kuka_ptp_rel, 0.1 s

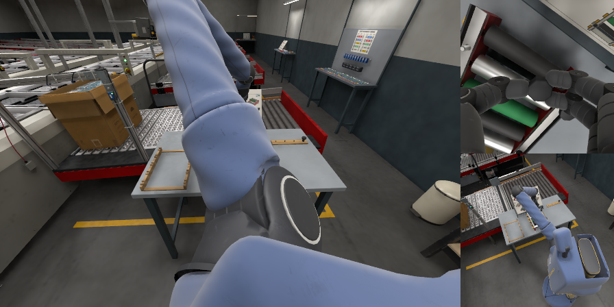R joints -45 145 -80 101 45 28 -103, 268 -951 132, -1 0 -100, -66 -75 1, 17, tips 0 -20 157, 15 19 159, -15 20 160. Torso joints 673. Base. Head -74 37. Camera 80 -93 653, 22 -77 -60, -96 -28 0

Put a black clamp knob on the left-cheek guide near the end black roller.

PTP_REL {A1 0.27, A2 0.60, A3 1.06, A4 0.39, A5 -0.97, A6 0.24, A7 -2.07}
GRIP(2.5)
